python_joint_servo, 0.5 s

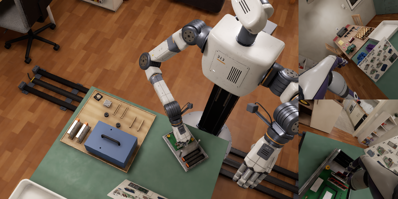R joints 16 35 -57 116 40 -55 -12, 356 -20 73, 2 4 -100, 35 94 5, 0, tips 14 40 124, 23 53 126, 4 54 125, -10 43 56, -22 41 51. L joints 109 54 -66 104 82 -102 47, 522 260 602, 0 0 -100, -100 0 0, 96, tips 15 12 123, 21 -106 124, 4 -106 125, -13 -107 122, -28 -104 102. Torso joints 782. Base. Camera 954 171 1487, -42 -30 -86, -62 79 3
right.servo_j([0.287, 0.608, -0.993, 2.017, 0.696, -0.953, -0.202])
right.gripper.move(0.000)
right.move_thumb(0.014, 0.040, 0.124)
right.move_index(0.023, 0.053, 0.126)
right.move_middle(0.004, 0.054, 0.125)
right.move_ring(-0.010, 0.043, 0.056)
right.move_little(-0.022, 0.041, 0.051)
left.servo_j([1.902, 0.940, -1.148, 1.807, 1.428, -1.774, 0.813])
left.gripper.move(0.096)
left.move_thumb(0.015, 0.012, 0.123)
left.move_index(0.021, -0.106, 0.124)
left.move_middle(0.004, -0.106, 0.125)
left.move_ring(-0.013, -0.107, 0.122)
left.move_little(-0.028, -0.104, 0.102)
torso.move(0.782)
base.move(0.000, 0.000, 0.000)

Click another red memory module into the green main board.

right.servo_j([0.273, 0.585, -1.003, 1.980, 0.670, -0.926, -0.205])
right.move_thumb(0.017, 0.064, 0.113)
right.move_index(0.020, 0.039, 0.120)
right.move_middle(0.005, 0.042, 0.119)
right.move_little(-0.021, 0.041, 0.052)
